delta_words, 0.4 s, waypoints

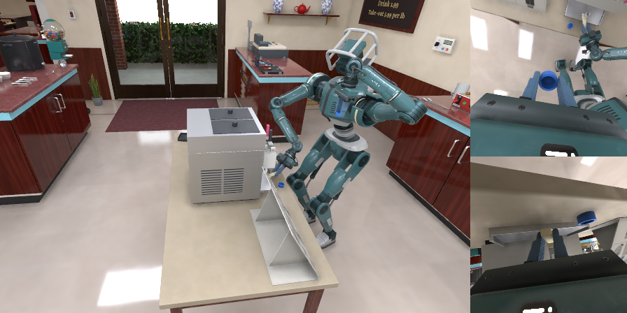R 270 908 1320, -63 62 -47, 60 -1 -80, 17. L 492 448 1152, -6 100 0, -15 -1 99, 34. Base. Camera 944, 2 52 86, 100 -3 0

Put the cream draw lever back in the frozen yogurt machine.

R right 10 up 51 away 23 tipnear 5 cw 4 tipright 22 close 17 L right 0 close 33 B500500500
